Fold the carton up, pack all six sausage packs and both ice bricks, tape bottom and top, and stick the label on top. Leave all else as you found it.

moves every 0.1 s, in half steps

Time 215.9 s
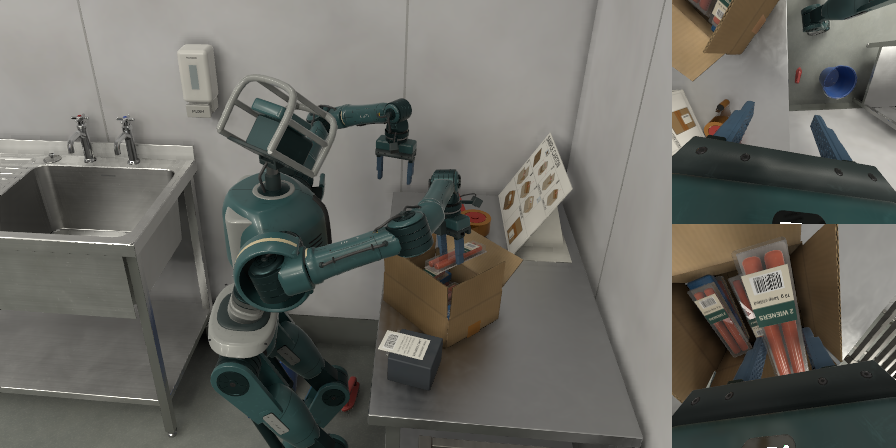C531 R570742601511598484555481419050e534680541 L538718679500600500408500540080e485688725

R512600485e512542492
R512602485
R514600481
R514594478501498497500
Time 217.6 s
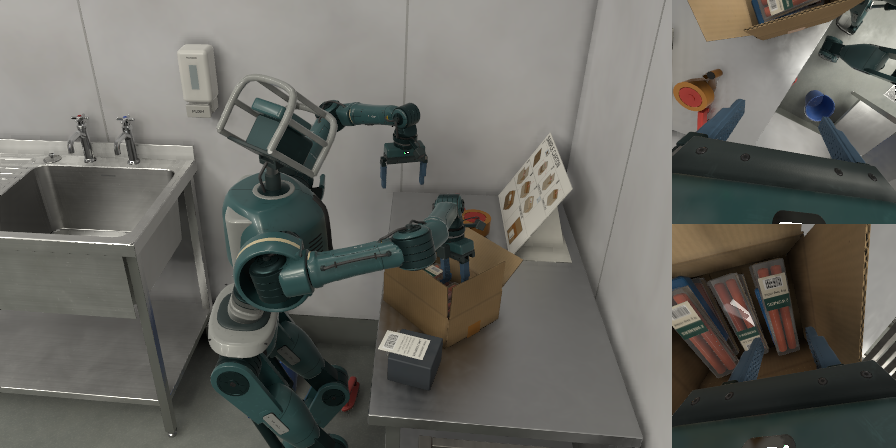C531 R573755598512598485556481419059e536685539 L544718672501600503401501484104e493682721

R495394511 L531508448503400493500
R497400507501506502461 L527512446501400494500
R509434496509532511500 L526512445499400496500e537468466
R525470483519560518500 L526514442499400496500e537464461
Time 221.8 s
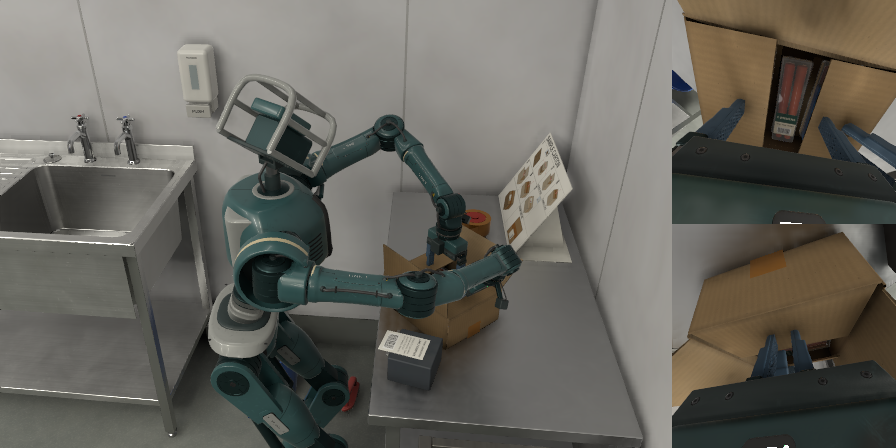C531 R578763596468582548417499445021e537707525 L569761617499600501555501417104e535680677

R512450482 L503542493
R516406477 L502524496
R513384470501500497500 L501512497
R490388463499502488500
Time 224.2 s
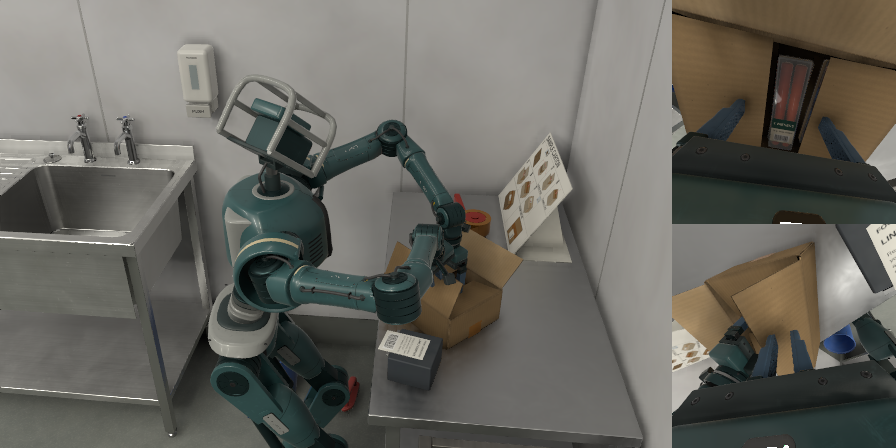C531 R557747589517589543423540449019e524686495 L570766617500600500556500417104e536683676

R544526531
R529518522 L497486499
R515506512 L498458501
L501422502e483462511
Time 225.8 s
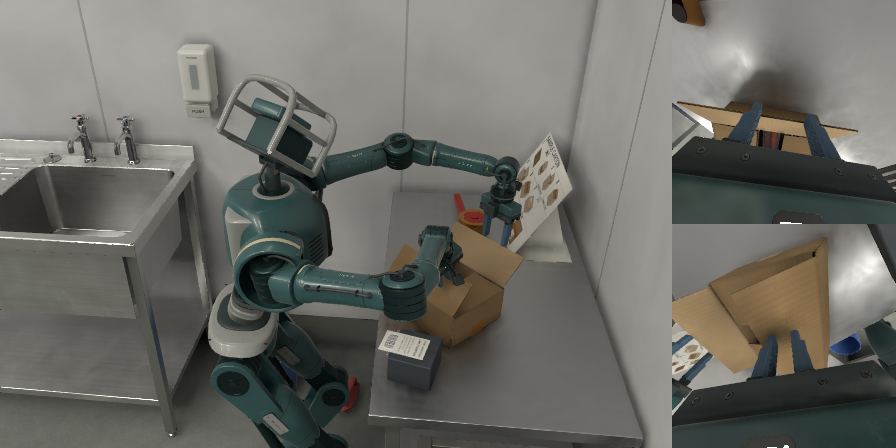C531 R563750594518588544424541450020e527689500 L609748641497600497556499417060e540688666

L482550488
L458506470
L447476463
L444466463
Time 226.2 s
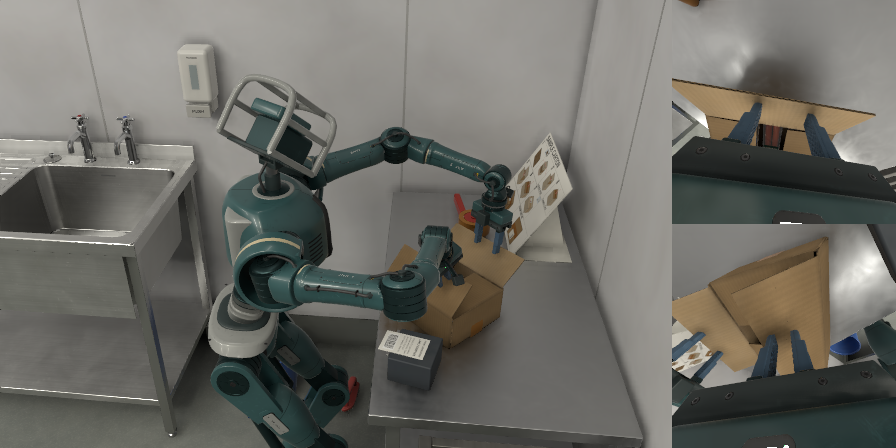C531 R563750594518588544424541450020e527689500 L602749636498600498556499417060e538686672

L436466458
L434476455499500503500e482462517
L435494457496500508500
L440512461492500513500
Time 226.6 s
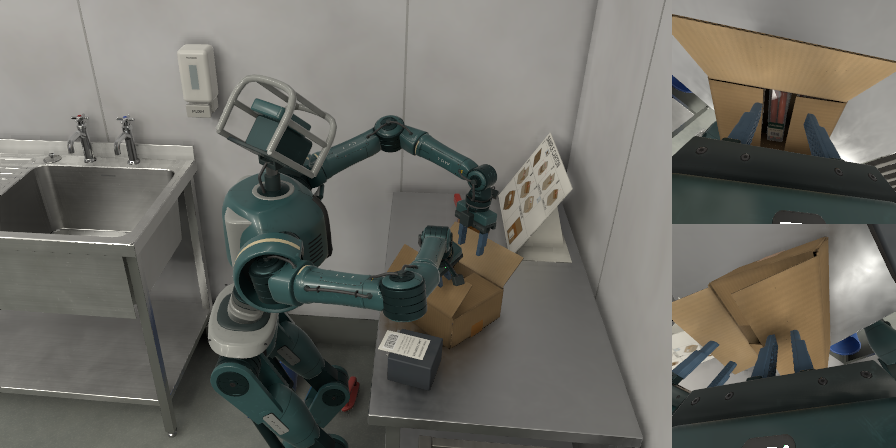C531 R563750594518588544424541450020e527689500 L586745625494600496556500417060e534679676

L444524463487500521500
R508512504 L448536465485500524500
R519530511 L454544471484500523500
R525546517 L463550477484500520500
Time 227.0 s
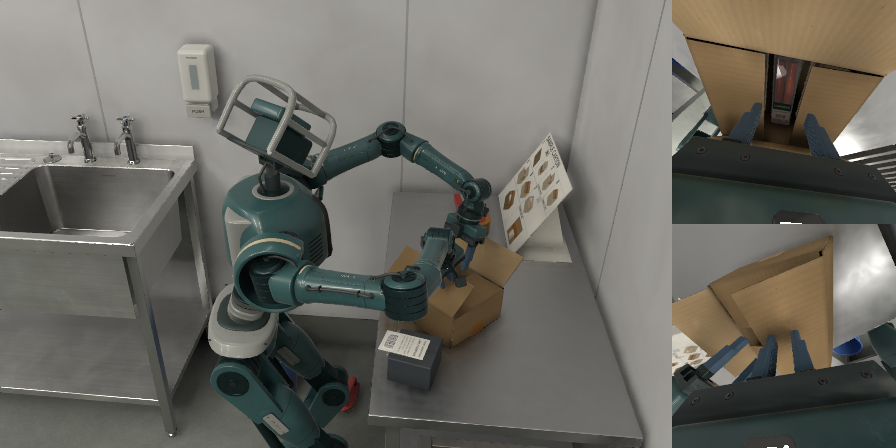C531 R566753595518588544424541450020e528690502 L576753619479597485556499417060e535684678

R524550515e516518528 L473552482488500518500
R519548511 L484550487492500513500
R513542506 L490544492
R509536503 L495532496
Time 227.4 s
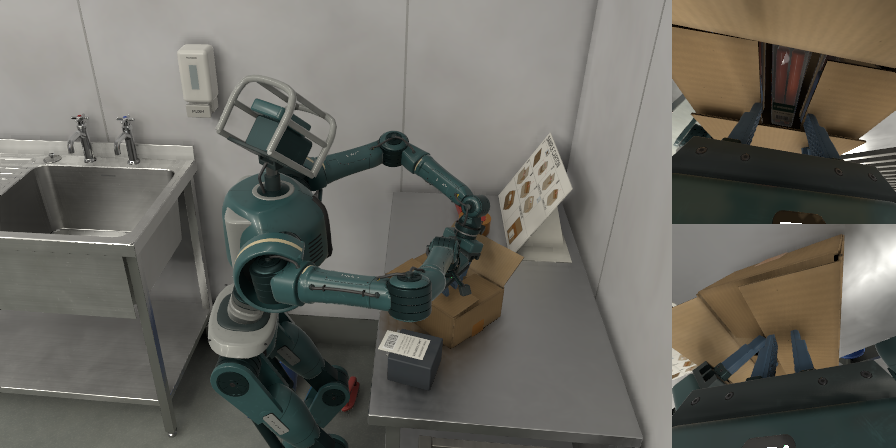C531 R569762598518588544424540449021e531694506 L573762616472594480556499417060e537692678

L499516498
hold
L500506500
hold
L502496503
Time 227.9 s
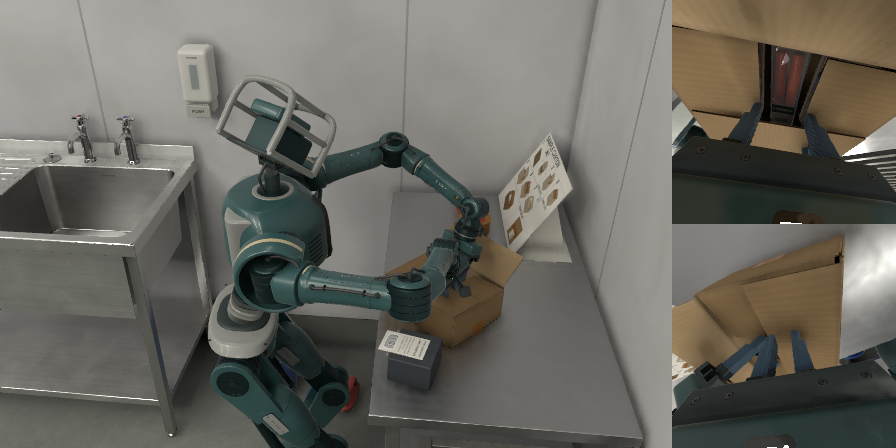C531 R569762598518588544424540449021e531695507 L573763616472594480556499417060e537693678

L510474508
L523452521
L543436536503498498500
L559428549506498494500
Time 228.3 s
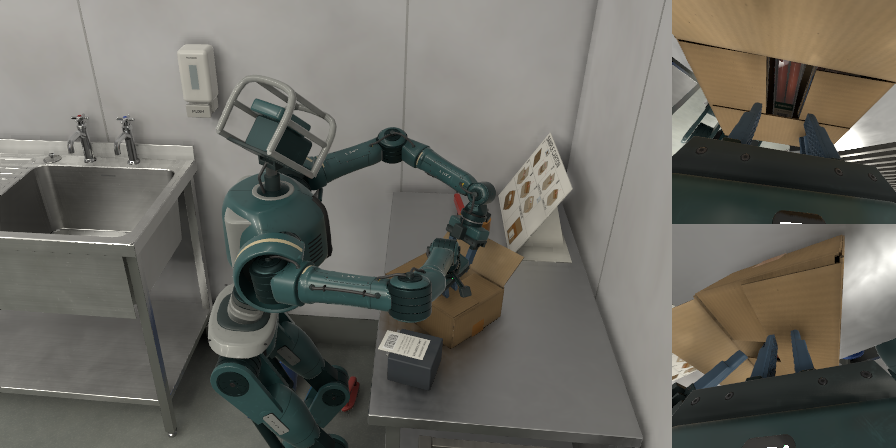C531 R569762598518588544424540449021e531695507 L579752622473595482556500417060e536689678

L569430557510496486500
L573440562512494482500
L579454565514494481500
L584472569515494483500
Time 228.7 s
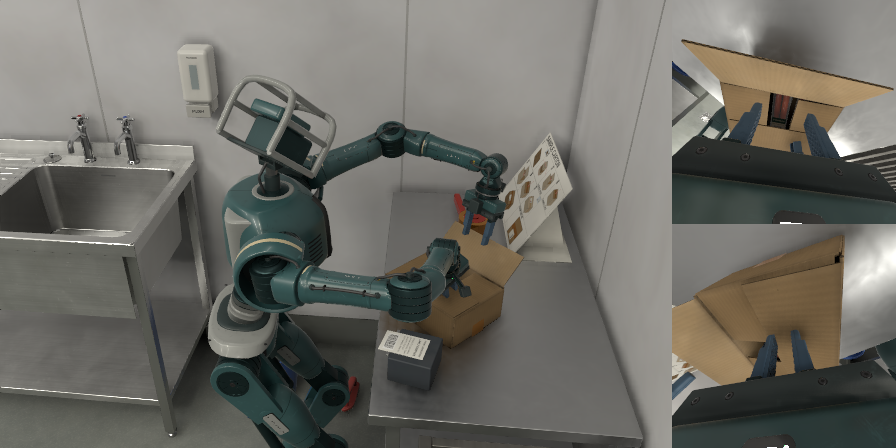C531 R569762598518588544424540449021e531695507 L594740635486598489559499420060e536684676

L588494571515494483500
L580524562513494484500
L558564543508496487500
L534584526504498492500
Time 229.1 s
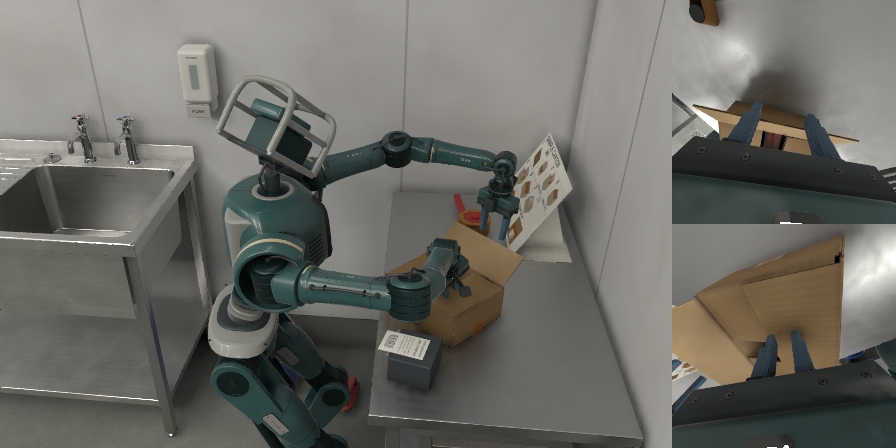C531 R569762598518588544424540449021e531695507 L608747646496600496562500422060e539688670

L515578512
L507554503
L503526501502500499500
hold
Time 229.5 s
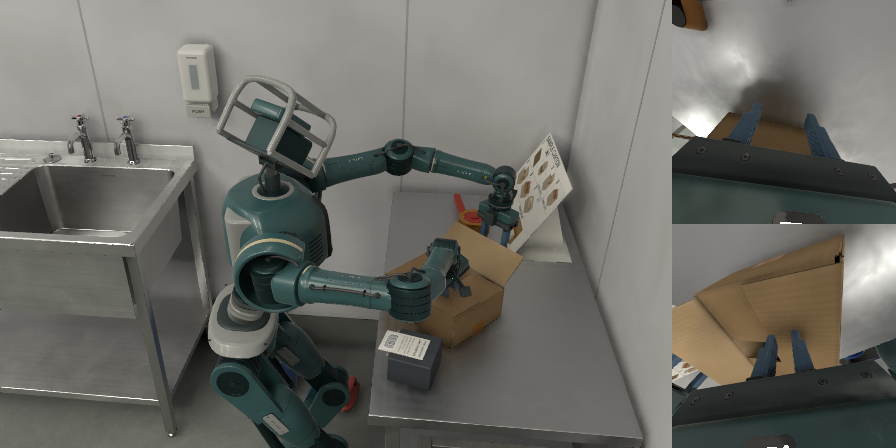C531 R569762598518588544424540449021e531695507 L610756647497600498562500422060e540694669

hold
hold
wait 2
L504504499
hold
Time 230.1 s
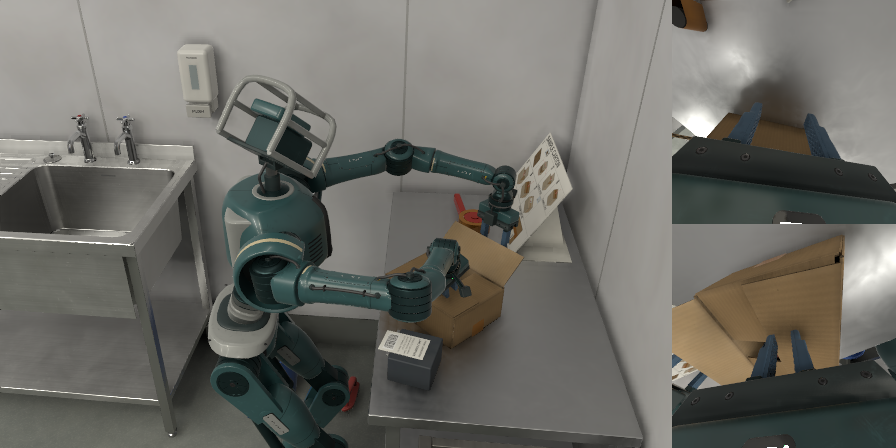C531 R569762598518588544424540449021e531695507 L610756647497600498563500422060e540694669

hold
hold
L488502482500504500500e497484507
L474498464500506500500
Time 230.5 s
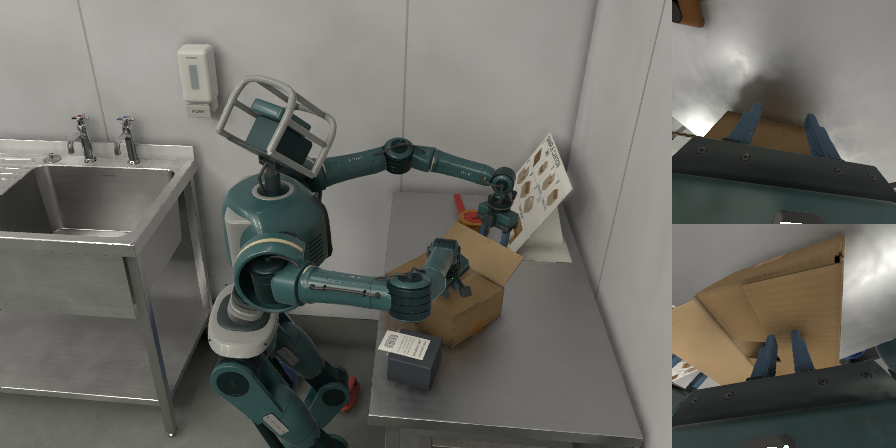C531 R569762598518588544424540449021e531695507 L608756644497600498561500421060e540693669

L467486464
L466472470500502500500
L459466467
L454464463
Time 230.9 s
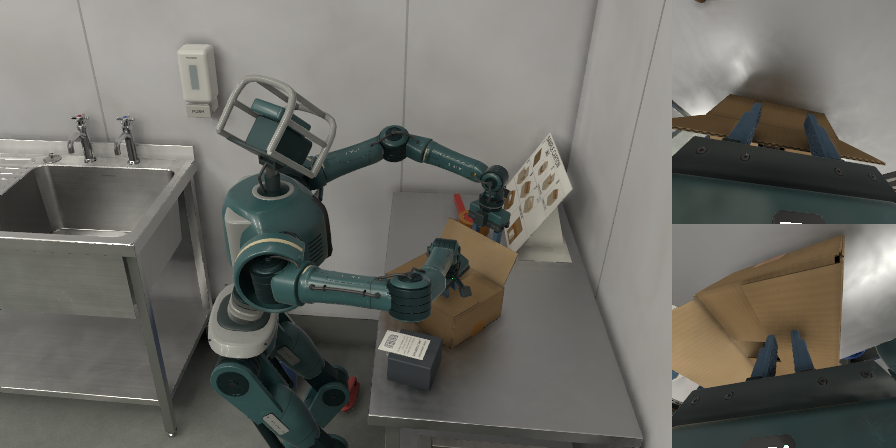C531 R569762598518588544424540449021e531695507 L600750637498600498560500420060e537686674

L449470459
L447478456
L447488453496500505500
L451496451492500510500
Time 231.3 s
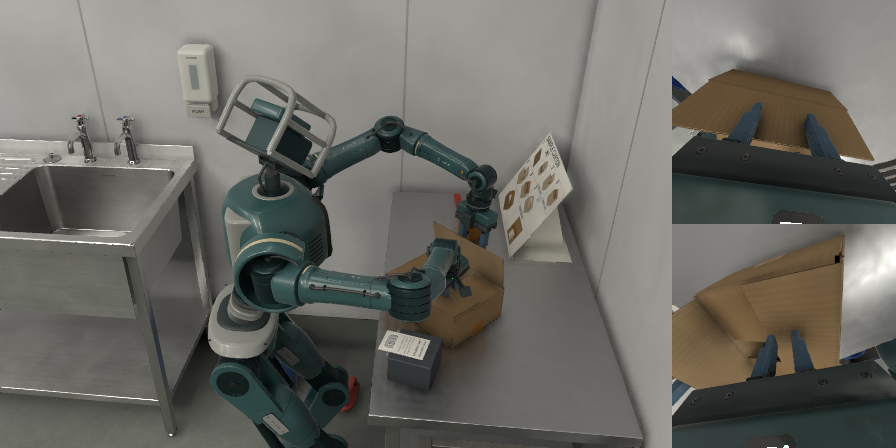C531 R569762598518588544424540449021e531695507 L590746629497600497560500420060e534680677

L449512452488500518500
L450528457484500523500
L453542466482502524500
L460546469484502523500
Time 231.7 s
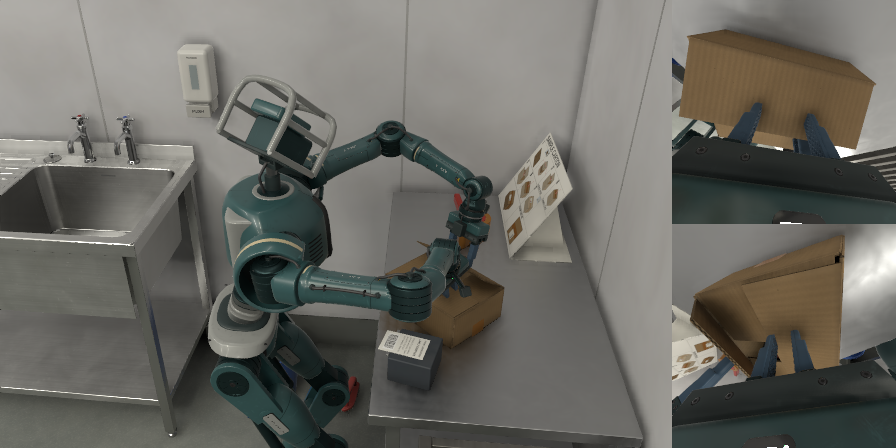C531 R569762598518588544424540449021e531695507 L579751620483598487560500420060e535684678

L467552476486502519500
L476554482488500515500
L486550490494500509500
L492544496499502506500
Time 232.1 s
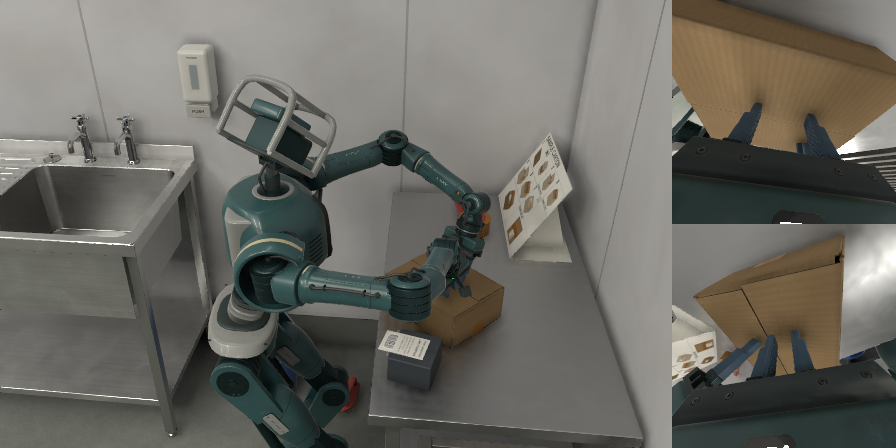C531 R569762598518588544424540449021e531695507 L574761616474594479561499420059e537691678

L497528499
L497526499
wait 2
R501492497 L501502502
R497472495 L506474506
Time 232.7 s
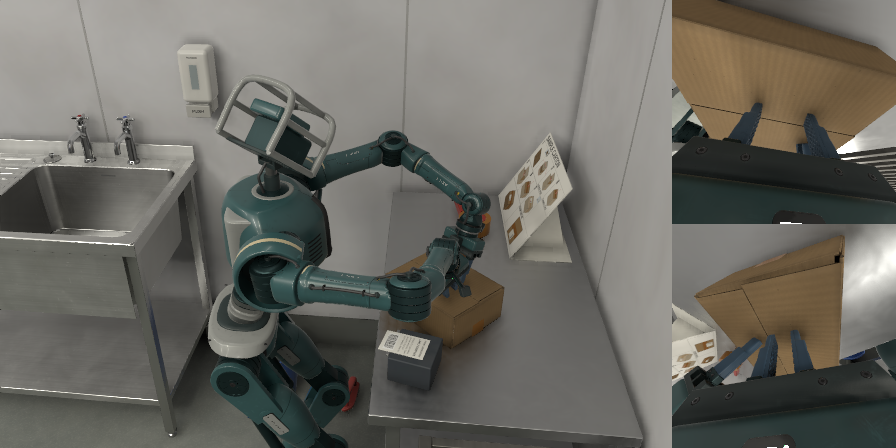C531 R569761598518588544424541449020e531695506 L574761616473594479560499420060e537692678

R492442491 L511432509e493460497
R487420487 L515398512e489446498
R485412488 L513384508
R492416484499498498540 L507386514
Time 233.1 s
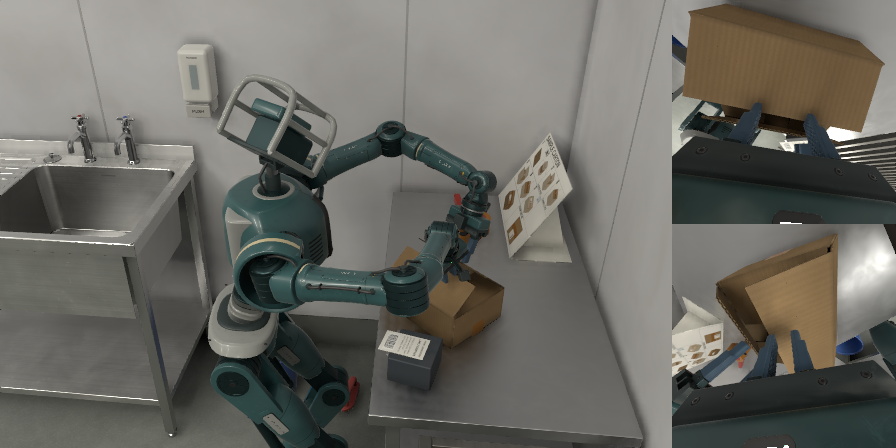C531 R567746596518588544424541450020e528687503 L576742618472594479560500420060e535683678

R529436464493486486500 L491412552502504496500
R571458441487474473500 L473442593504508492500
R588472427483468468500 L460458613506510491500
R587476418480466470500 L452462616508510490500
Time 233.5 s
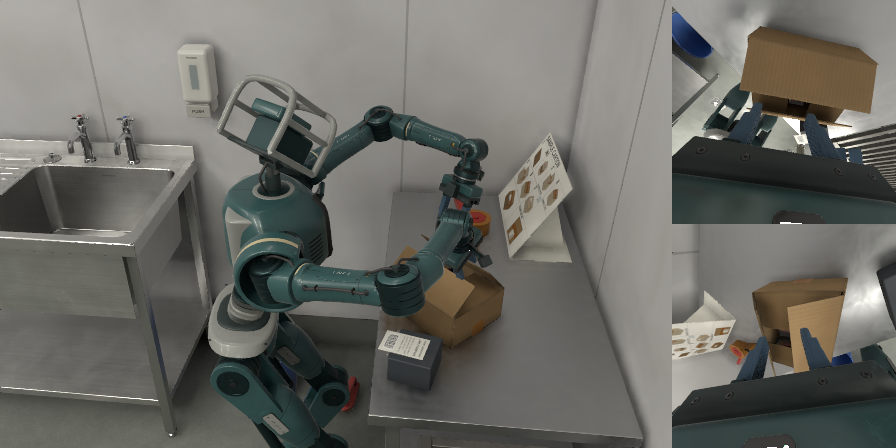C531 R579736585526588540440547435050e525685498 L571727634476596483556499417060e526676690

R580476411478466471500 L444464611509510489500
R574476405477468472500 L438468609509512489500
R566478401476468475500 L431474606508512487500e410504581
R561480397475468476500 L427478604509510484500
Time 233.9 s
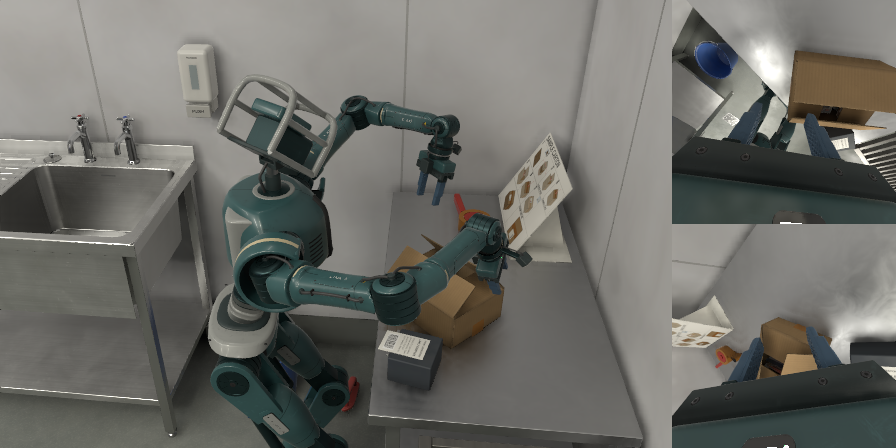C531 R595731565534588533468544416060e522686494 L558720657484598491549500413060e509675709

R553482392474468479500 L418484598511510483500
R547484390473468482500e484496479 L416492590511510483500
R539486385473468484500 L429498571509508484500
R532486385474466486500 L448502549508506487500
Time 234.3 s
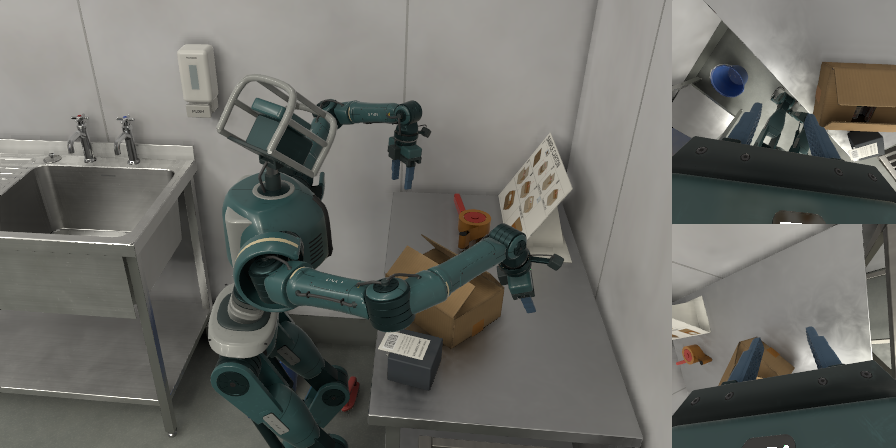C531 R605727541539588526495530405060e519686489 L542718676497600498544499410060e488684723

R525492382473466489500 L471504524
R517496381473466489500 L491502508502502499500
R510496381473466492500
R502498384475468495500
